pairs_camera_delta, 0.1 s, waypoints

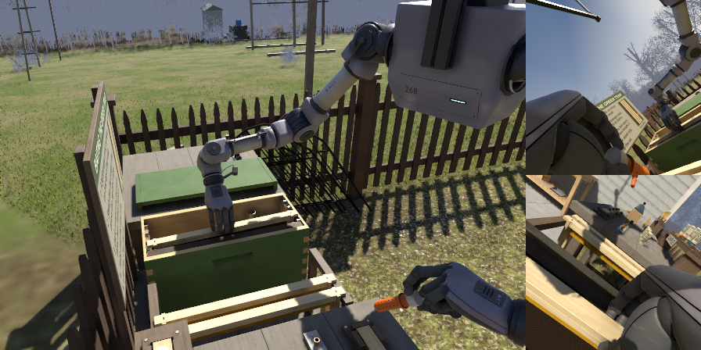R -113 164 1211, 6 94 33, 33 30 -90, 21, tips 14 29 124, 22 65 125, 5 65 125, -12 66 121, -31 60 109. L 265 207 653, -58 42 70, 49 87 -12, 16, tips 16 -31 124, 22 -60 124, 5 -63 125, -12 -43 56, -28 -40 51. Base. Camera 783, -1 -88 -47

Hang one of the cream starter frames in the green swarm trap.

R: position x=-1 y=+3 z=+1 rotation rx=-0.5 ry=-0.9 rz=-0.4 grip=-14 thumb thumb_x=+6 thumb_y=+36 thumb_z=-17 index index_x=-1 index_y=-19 index_z=-7 middle middle_x=+0 middle_y=-12 middle_z=-5 ring ring_x=+0 ring_y=-5 ring_z=-2 little little_x=+0 little_y=+0 little_z=+0 | L: position x=+0 y=+0 z=-1 rotation rx=-0.2 ry=+0.1 rz=-0.5 grip=-14 thumb thumb_x=+5 thumb_y=-35 thumb_z=-16 index index_x=-1 index_y=+19 index_z=-9 middle middle_x=+0 middle_y=+15 middle_z=-7 ring ring_x=+0 ring_y=+1 ring_z=+1 little little_x=+1 little_y=+1 little_z=+2 | base forward=+0 left=+0 turn_left=+0.0
